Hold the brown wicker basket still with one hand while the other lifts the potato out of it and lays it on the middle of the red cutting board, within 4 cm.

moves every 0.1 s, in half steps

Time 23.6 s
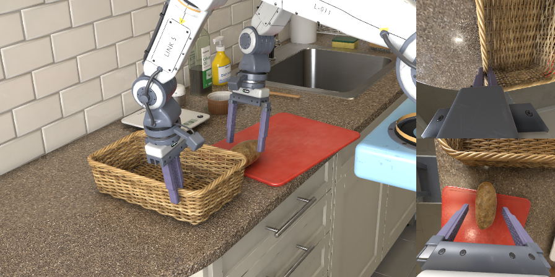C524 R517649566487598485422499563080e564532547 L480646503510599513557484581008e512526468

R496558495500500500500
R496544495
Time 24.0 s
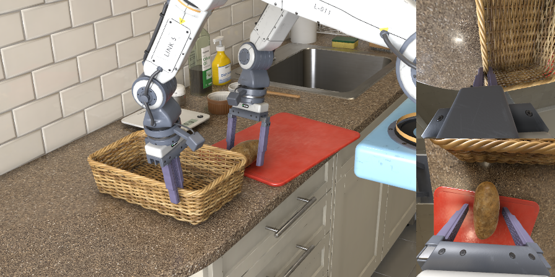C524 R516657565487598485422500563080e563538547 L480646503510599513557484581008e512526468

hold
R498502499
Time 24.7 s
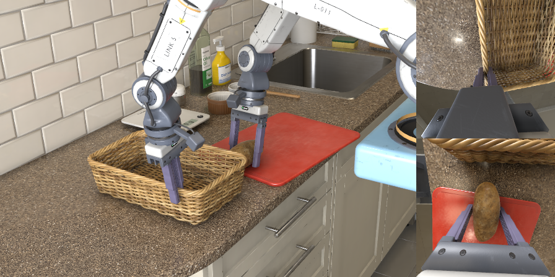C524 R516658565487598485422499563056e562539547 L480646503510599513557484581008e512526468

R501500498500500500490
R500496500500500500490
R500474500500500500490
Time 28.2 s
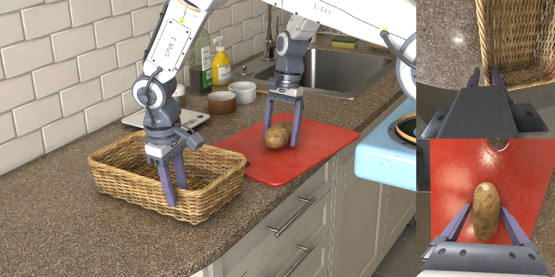C524 R541658593487598485422499563080e579540564 L480646503509599513557484581043e512526468

R501500498 L500500500500500500540
L500500500500500500532
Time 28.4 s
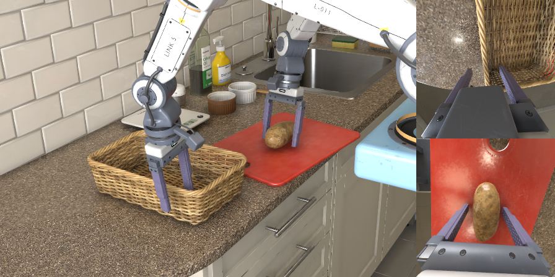C524 R541658593487598485422499563080e579540564 L480646503509599513557484581078e512526468

hold
hold
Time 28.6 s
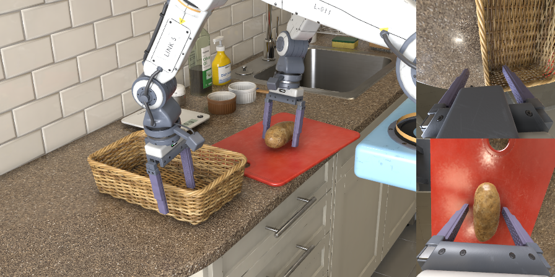C524 R541658593487598485422499563080e579540564 L480646503509599513557484581080e512526468

R500496500 L501496498
R504474505 L499472495
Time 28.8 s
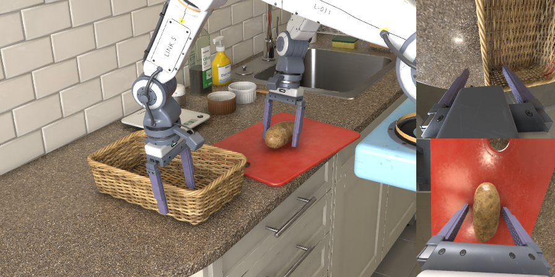C524 R541658593487598485422499563080e579540564 L480646503509599513557484581080e512526468

R508444507 L496444491
R517410507 L499410486
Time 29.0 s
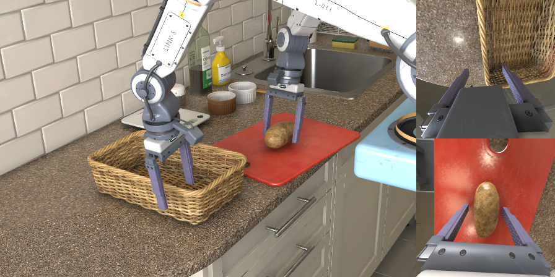C524 R541654593487598485422499563080e579538564 L480642502509599514557484581080e512524467

R522384501 L506386478
R530374488 L520374470
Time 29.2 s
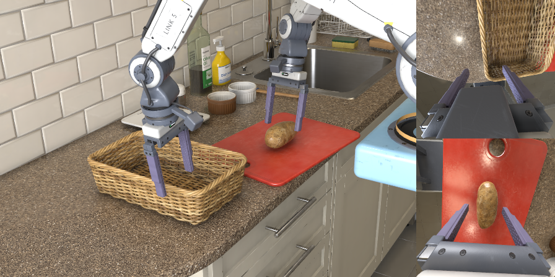C524 R543645594487598485422499563080e581531563 L480633500509599514557484581080e514518465

R536374474 L529374466
R534394469 L532394468
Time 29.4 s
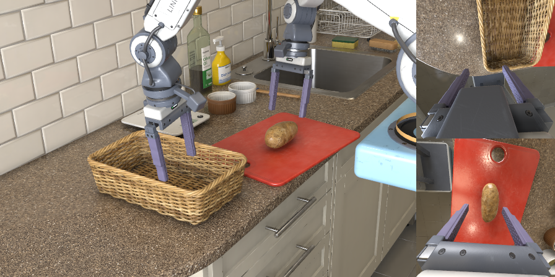C524 R546635592487598485422499563080e583522561 L482624498509599514556484581080e518510462

R528418472 L529418473
R518450481498500499500 L522450483
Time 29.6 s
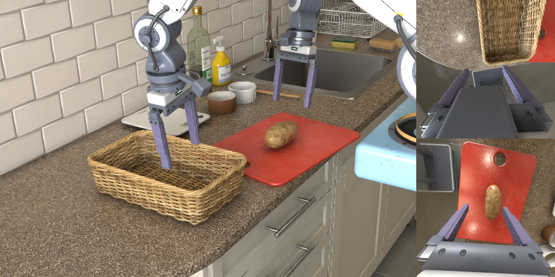C524 R548629590487598485422499563080e586515558 L484617496509599514556484581080e521503459

hold
L505490496
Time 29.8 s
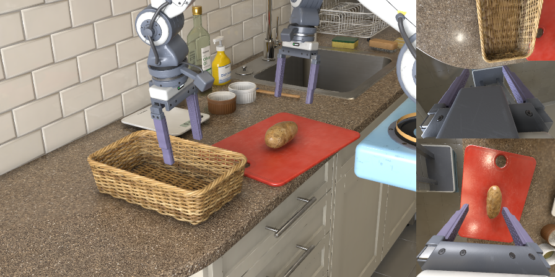C524 R549627589487598485422499563080e587512557 L485616495509599514556484581080e523501458

R501496498
hold
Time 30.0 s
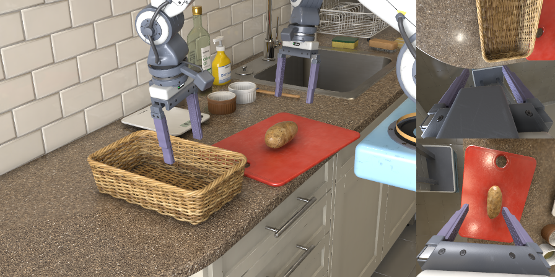C524 R549627589487598484422500563080e587512557 L485615495509599513557484581080e523501458

hold
hold
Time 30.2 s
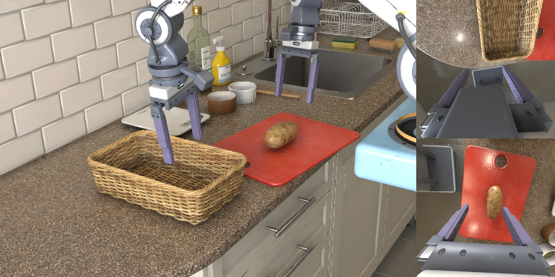C524 R549627589487598484422500563080e587512557 L485615495509599513557484581080e523501458

hold
hold
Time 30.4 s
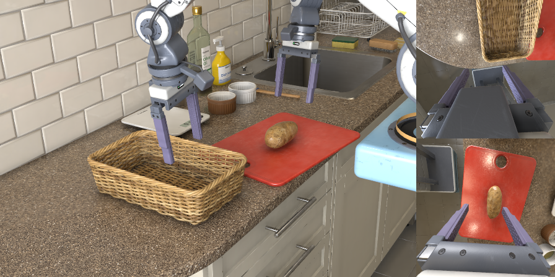C524 R549627589487598484422500563080e587512557 L485615495509599513557484581080e523501458

hold
hold
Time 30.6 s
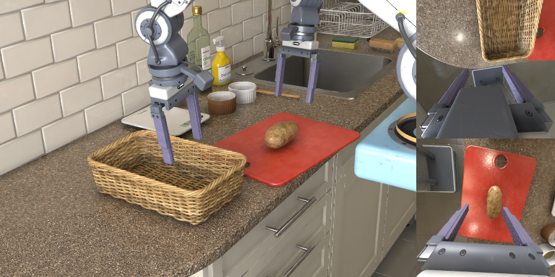C524 R549627589487598484422500563080e587512557 L485615495509599513557484581080e523501458

hold
hold
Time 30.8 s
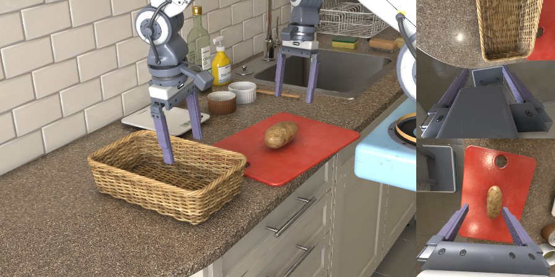C524 R549627589487598484422500563080e587512557 L485615495509599513557484581080e523501458

done
